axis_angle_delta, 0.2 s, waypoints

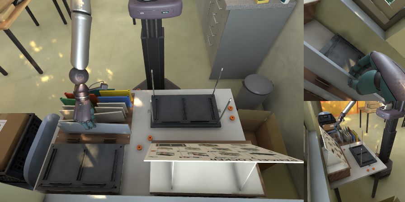R 677 -261 192, 0 0 -100, 100 0 0, 3, tips 15 38 124, 23 56 126, 6 55 125, -9 40 57, -21 40 52. Base. Camera 1058 71 917, -57 -6 -82, -3 100 -6

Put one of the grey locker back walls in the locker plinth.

position: -0.9 6.5 2.4; rotation: -1.00 0.07 0.00 0.5; gripper: 0.0; thumb: 0.2 1.4 -0.5; index: -0.1 -0.8 -0.3; middle: -0.1 -0.6 -0.3; ring: 0.0 0.0 -0.1; little: 0.0 0.0 0.0
base: 0.0 0.0 0.0
